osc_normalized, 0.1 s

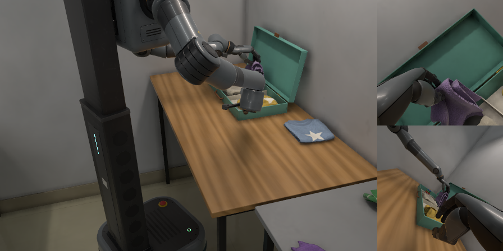R 360 -259 108, 35 36 -87, 60 63 50, 21, tips 17 28 123, 25 66 124, 6 65 125, -14 68 121. L 677 19 134, 41 -23 -88, -78 41 -47, 0, tips 19 -49 122, 26 -70 124, 6 -62 130, -13 -57 121. Base. Camera -523 -1154 725, 49 72 -48, 81 -58 -5

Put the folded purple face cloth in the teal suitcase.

[0.000, 0.000, 0.000, 0.000, 0.000, 0.000, 0.55, 0.000, 0.000, 0.000, 0.000, 0.000, 0.000, 0.000, 0.000, 0.000, 0.000, 0.000, 0.000, -0.016, 0.002, -0.021, 0.000, 0.000, 0.000, 1.00, 0.000, 0.000, 0.000, 0.000, 0.000, 0.000, 0.000, 0.000, 0.000, 0.000, 0.000, 0.000, 0.000, 0.000, 0.000]
